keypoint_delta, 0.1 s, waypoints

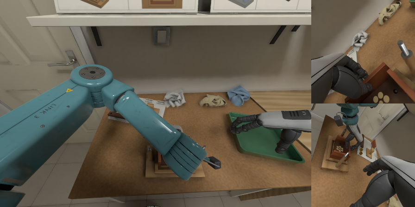R 316 307 162, 0 100 0, -81 0 58, 96, tips 15 -12 123, 21 106 124, 4 106 125. L 75 414 198, -1 100 5, -3 4 -100, 5, tips 17 -37 124, 23 -57 126, 4 -57 126. Base. Head 11 43. Camera 499, 0 68 73, 100 0 0

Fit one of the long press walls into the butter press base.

R500499500 L500503500500500505500500495t501482493i498510496m500506498 B500500500
